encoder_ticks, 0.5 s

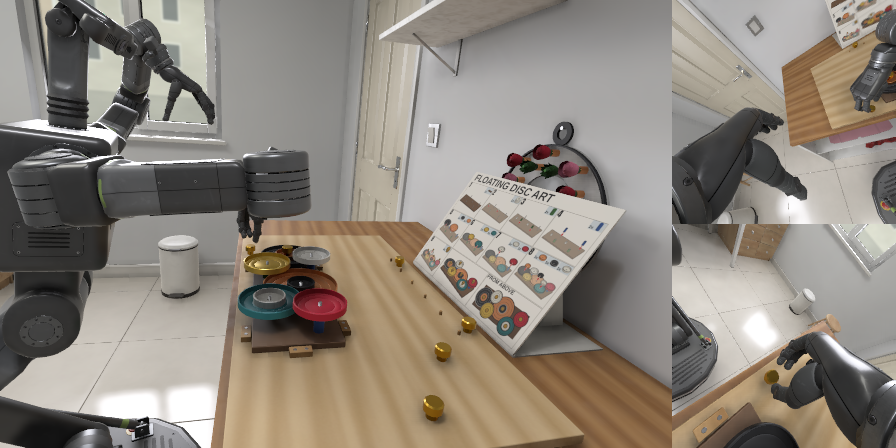R joints 104 31 -95 106 116 -55 -35, 395 12 67, 0 0 -100, -22 98 0, 30, tips 14 24 124, 24 69 125, 6 69 125, -10 40 66, -21 39 60. L joints 149 65 -74 124 -66 110 -115, 281 250 348, 0 -1 -100, -100 0 0, 96, tips 15 12 123, 21 -106 124, 4 -106 125, -13 -107 122, -28 -104 102. Torso joints 217. Base. Camera 158 -883 372, 46 84 -27, 89 -46 7
3233,2399,965,3254,3365,1422,1654,30,14,24,124,24,69,125,6,69,125,-10,40,66,-21,39,60,3747,2782,1208,3460,1294,3303,740,96,15,12,123,21,-106,124,4,-106,125,-13,-107,122,-28,-104,102,217,0,0,2048

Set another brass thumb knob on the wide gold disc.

3205,2397,937,3256,3337,1455,1644,34,15,22,124,24,72,125,6,72,125,-10,40,66,-21,39,60,3745,2783,1207,3462,1293,3302,740,96,15,12,123,21,-106,124,4,-106,125,-13,-107,122,-28,-104,102,218,0,0,2048
